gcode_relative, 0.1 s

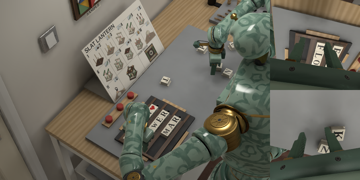R 344 -263 73, 1 0 -100, 52 -85 0, 44. L 368 290 122, 0 -1 -100, 100 -1 0, 44. Base. Camera -166 949 1457, 41 -50 -76, -81 -58 -5

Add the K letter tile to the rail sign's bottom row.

T1 G91 G1 X0.1 Y-17.0 Z-3.8 A0.0 B0.0 C-3.0 S43.9
